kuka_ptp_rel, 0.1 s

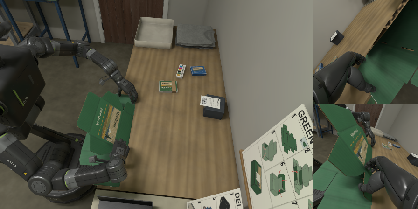R joints 51 24 -22 67 86 -103 -53, 493 -165 868, -31 22 -92, 14 97 18, 57, tips 15 14 125, 20 86 125, 4 86 125, -12 84 122, -28 88 109. L joints 37 51 -42 111 47 -63 20, 483 224 816, 2 0 -100, -91 41 -2, 90, tips 15 6 124, 21 -99 126, 4 -99 125, -12 -99 122, -27 -98 106. Torso joints 263. Base. Camera 700 -602 1822, -2 62 -78, 100 9 4

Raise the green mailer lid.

R: PTP_REL {A1 1.67, A2 0.29, A3 -4.47, A4 1.50, A5 -0.99, A6 0.36, A7 0.17}
R: GRIP(55.2)
R: SET_thumb({thumb_x 0.0, thumb_y 4.6, thumb_z -0.5})
R: SET_index({index_x 0.1, index_y -1.2, index_z -0.1})
R: SET_middle({middle_x 0.0, middle_y -1.0, middle_z 0.0})
R: SET_ring({ring_x 0.0, ring_y -1.9, ring_z 0.0})
R: SET_little({little_x -0.1, little_y -1.9, little_z 0.0})
L: GRIP(89.7)
L: SET_middle({middle_x -0.6, middle_y -1.1, middle_z -0.4})
